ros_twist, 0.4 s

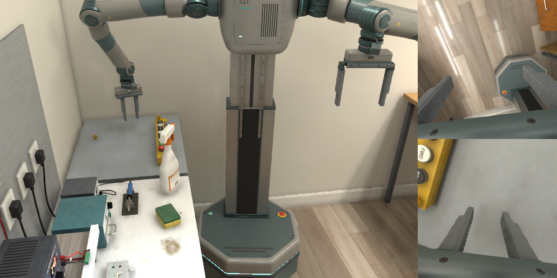R -124 -602 86, 0 0 -100, 43 -90 0, 50. L 501 304 443, 0 0 -100, 0 -100 0, 128. Base. Camera 1694 -130 948, -88 -4 -48, -4 100 -1

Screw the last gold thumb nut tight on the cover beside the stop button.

right_twist: {linear: {x: 0.107, y: -0.229, z: 0.000}, angular: {x: -0.01, y: -0.01, z: 1.59}}
right_gripper: {position: 0.050}
left_twist: {linear: {x: 0.000, y: 0.000, z: 0.000}, angular: {x: 0.00, y: 0.00, z: 0.00}}
left_gripper: {position: 0.128}
cmd_vel: {linear: {x: 0.000, y: 0.000}, angular: {z: 0.000}}
